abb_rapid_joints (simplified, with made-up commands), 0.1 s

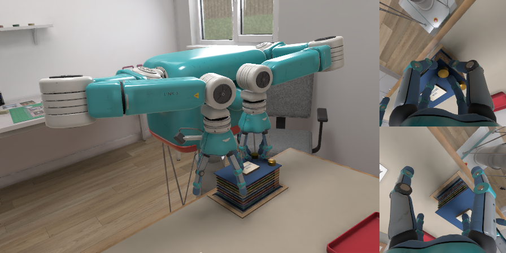R joints 80 77 -69 132 98 -85 -18, 347 -262 950, 0 0 -100, -1 100 0, 126, tips 0 -73 123, 72 0 123, 0 73 123, -72 0 123. L joints 103 9 -76 91 -83 85 -169, 318 -104 945, 1 0 -100, 2 100 0, 33, tips 0 25 123, 22 0 122, 0 -22 122, -22 0 122. Torso joints 402. Base. Camera 780 -653 1308, -76 55 -36, 61 79 -8
T_ROB_R: MoveAbsJ [80.1,76.9,-69.1,131.9,97.5,-85.3,-18.3], v10, fine, tool0;
T_ROB_R: g_MoveTo 126.1;
T_ROB_R: Set_thumb [0.0,-72.8,123.1];
T_ROB_R: Set_index [72.4,0.0,123.3];
T_ROB_R: Set_middle [0.0,73.4,123.0];
T_ROB_R: Set_ring [-72.4,0.0,123.3];
T_ROB_L: MoveAbsJ [103.0,8.9,-76.3,90.6,-83.2,85.1,-169.2], v10, fine, tool0;
T_ROB_L: g_MoveTo 33.4;
T_ROB_L: Set_thumb [0.0,24.7,123.3];
T_ROB_L: Set_index [22.3,0.0,121.9];
T_ROB_L: Set_middle [0.0,-22.2,122.0];
T_ROB_L: Set_ring [-21.9,0.0,122.1];
Set_torso [401.9];
Set_base [0.0,0.0,0.0];

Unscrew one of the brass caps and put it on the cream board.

T_ROB_R: MoveAbsJ [80.2,76.7,-69.3,131.8,97.3,-85.5,-18.2], v10, fine, tool0;
T_ROB_R: Set_thumb [0.0,-72.5,123.2];
T_ROB_R: Set_middle [0.0,72.8,122.8];
T_ROB_L: MoveAbsJ [102.8,8.7,-76.6,90.4,-83.3,85.0,-169.2], v20, fine, tool0;
T_ROB_L: g_MoveTo 31.3;
T_ROB_L: Set_thumb [0.0,19.7,123.3];
T_ROB_L: Set_index [22.3,0.0,123.9];
T_ROB_L: Set_middle [0.0,-21.2,124.0];
T_ROB_L: Set_ring [-20.9,0.0,124.1];
Set_base [0.2,0.0,0.0];
